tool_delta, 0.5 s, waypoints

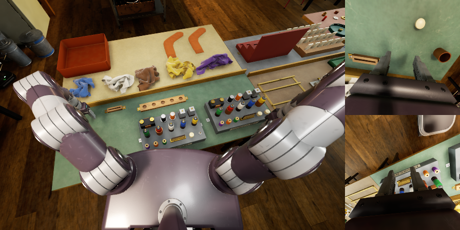R 450 634 263, 1 100 1, -100 1 -1, 41. L -507 772 388, 1 100 0, -96 1 -27, 59. Base. Head 0 62. Camera 866, 0 88 47, 100 0 0

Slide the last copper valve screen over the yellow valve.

R500501500500500500500 L510640519499500500500 B500500500 E500500
